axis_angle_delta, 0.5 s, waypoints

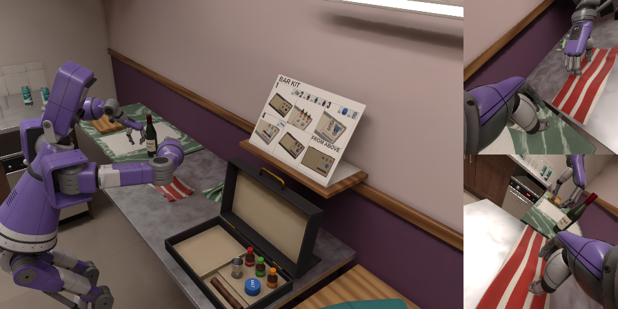R 530 50 67, 2 2 -100, 7 100 2, 56, tips 15 11 125, 21 82 125, 4 82 125, -12 83 121. L 499 270 150, 0 0 -100, -91 42 0, 25, tips 15 -27 124, 21 -66 125, 4 -67 125, -12 -67 122. Base. Camera -170 -1491 1077, 52 71 -48, 81 -59 0

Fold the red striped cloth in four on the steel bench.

right position: 0.3 0.6 -0.5; rotation: -0.23 0.25 0.94 4.6; gripper: 5.6; thumb: 0.0 0.0 0.0; index: 0.0 0.1 -0.1
left position: 0.0 0.0 0.0; gripper: 2.4; thumb: 0.0 0.0 0.0; index: 0.0 0.0 0.0; middle: 0.0 0.0 0.0; ring: 0.0 0.0 0.0
base: 0.0 0.0 0.0
